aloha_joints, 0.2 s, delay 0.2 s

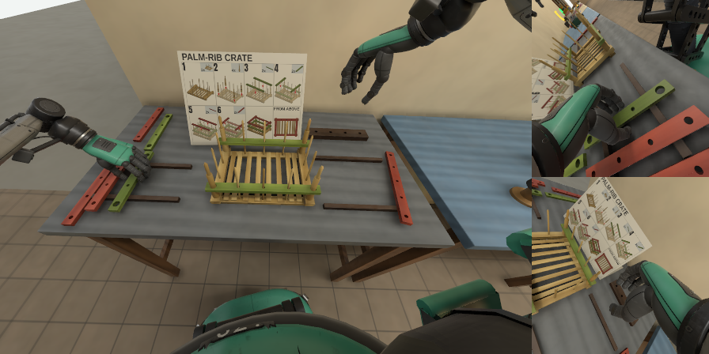R joints 84 81 -54 110 90 -75 10, 490 -332 266, 0 0 -100, 94 34 0, 40, tips 14 19 124, 21 74 125, 4 74 125, -12 75 122, -28 77 109. L joints 73 40 -62 49 104 -95 -102, 555 287 25, 0 0 -100, 31 95 0, 40, tips 15 -19 124, 21 -74 125, 4 -74 125, -13 -74 121, -28 -77 109. Torso joints 240. Base. Head -14 44. Camera 134 -19 465, 60 -17 -78, -23 -97 3
[1.276, 0.691, -1.080, 0.862, 1.819, -1.652, -1.775, 0.42, 0.015, -0.019, 0.124, 0.021, -0.074, 0.125, 0.004, -0.074, 0.125, -0.013, -0.074, 0.121, -0.028, -0.077, 0.109, 1.463, 1.415, -0.948, 1.922, 1.569, -1.312, 0.167, 0.42, 0.014, 0.019, 0.124, 0.021, 0.074, 0.125, 0.004, 0.074, 0.125, -0.012, 0.075, 0.122, -0.028, 0.077, 0.109, 0.240, 0.000, 0.000, 0.000, -0.237, 0.772]

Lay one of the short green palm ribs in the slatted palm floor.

[1.276, 0.691, -1.080, 0.862, 1.819, -1.653, -1.775, 0.08, 0.016, -0.032, 0.123, 0.021, -0.066, 0.124, 0.004, -0.066, 0.125, -0.013, -0.063, 0.122, -0.027, -0.065, 0.109, 1.463, 1.414, -0.948, 1.921, 1.569, -1.312, 0.167, 0.42, 0.015, 0.019, 0.124, 0.021, 0.074, 0.125, 0.004, 0.074, 0.125, -0.012, 0.075, 0.122, -0.028, 0.077, 0.109, 0.240, 0.000, 0.000, 0.000, -0.236, 0.772]
